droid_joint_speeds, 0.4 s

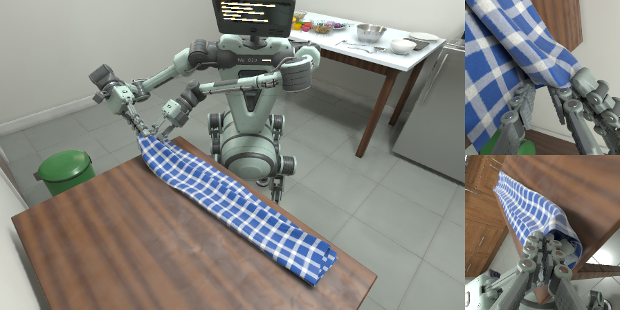R joints -17 55 47 119 -75 79 -144, 459 -365 845, 59 62 -53, -10 -59 -80, 2. L joints 101 -16 -104 99 -147 60 5, 451 -359 796, 60 -62 -50, 35 -36 87, 24. Torso joints 206. Camera 1164 -86 1339, -77 1 -63, -1 100 2

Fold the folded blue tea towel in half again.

[0.01, 0.01, -0.02, -0.04, 0.00, -0.01, -0.03, 1.00, 0.00, 0.00, 0.00, -0.01, 0.00, 0.00, 0.00, 0.94, 0.000]
